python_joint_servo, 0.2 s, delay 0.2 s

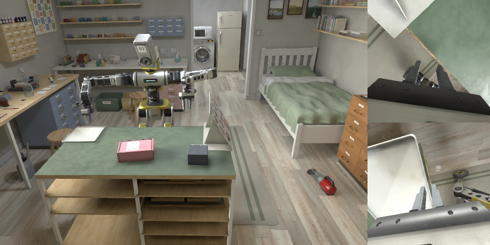R joints 88 87 -94 100 -91 84 -73, 369 -471 873, 0 0 -100, -100 5 0, 15. L joints 130 76 -123 131 -91 80 -97, 368 292 961, 26 0 -97, 49 -86 13, 41. Torso joints 361. Base. Camera 2218 257 1704, -91 0 -42, 2 100 -3
right.servo_j([1.539, 1.516, -1.646, 1.752, -1.595, 1.469, -1.281])
right.gripper.move(0.015)
left.servo_j([2.278, 1.335, -2.145, 2.291, -1.583, 1.398, -1.686])
left.gripper.move(0.041)
torso.move(0.361)
base.move(0.000, 0.000, 0.000)

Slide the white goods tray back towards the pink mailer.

right.servo_j([1.471, 1.503, -1.682, 1.735, -1.615, 1.363, -1.281])
